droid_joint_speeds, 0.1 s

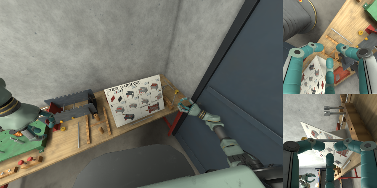R joints 4 38 2 67 -61 64 -92, 529 -382 934, 78 62 -2, -33 38 -86, 22, tips 0 -19 133, 16 9 132, -17 9 132. L joints 68 73 -51 131 -136 138 86, 340 355 1129, 0 1 -100, 15 99 1, 33, tips 0 25 147, 21 -12 146, -22 -13 146. Torso joints 486. Base. Camera 104 -13 1523, 69 -11 -72, -16 -99 0

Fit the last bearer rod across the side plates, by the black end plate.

[0.22, -0.08, -0.16, -0.10, -0.07, -0.06, 0.05, 0.84, 0.000, 0.000, 0.000, 0.000, 0.000, 0.000, 0.000, 0.000, 0.000, 0.00, 0.00, 0.00, 0.00, 0.00, 0.00, 0.00, 0.77, 0.000, 0.000, 0.000, 0.000, 0.000, 0.000, 0.000, 0.000, 0.000, 0.000, 0.000, 0.000, 0.00]
